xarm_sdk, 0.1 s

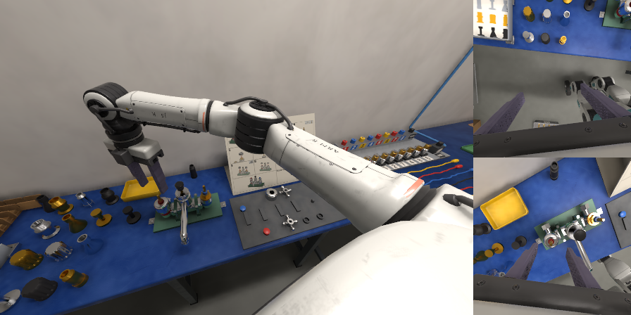R 545 22 192, 1 0 -100, -76 -65 -1, 64. L 320 360 311, 0 0 -100, 0 -100 0, 128. Base. Head -30 40. Camera 144 -42 569, 66 -38 -64, -50 -87 0
right.set_servo_cartesian([545.3, 22.0, 192.1, -179.7, -0.2, -49.3])
right.set_gripper_position(427)
left.set_servo_cartesian([319.6, 359.8, 311.4, 180.0, 0.0, 0.1])
left.set_gripper_position(850)
base.move(0.0, 0.0, 0.0)
head.move(-29.9, 40.1)

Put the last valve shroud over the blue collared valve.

right.set_servo_cartesian([539.7, 0.6, 214.6, -179.9, 0.0, -49.5])
left.set_servo_cartesian([319.4, 359.6, 311.7, 180.0, 0.0, 0.1])
head.move(-29.7, 40.0)
